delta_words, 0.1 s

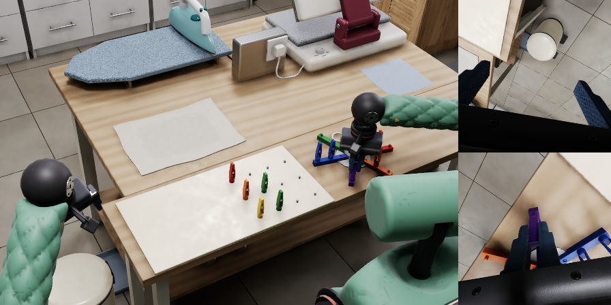R 396 1143 1289, 0 100 0, -98 0 19, 11. L -298 919 846, 0 91 41, -77 26 -58, 110. Base. Camera 1214, 2 65 76, 100 -3 0

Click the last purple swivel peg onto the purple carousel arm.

R up 1 tipaway 0 open 11 L right 0 B500500500
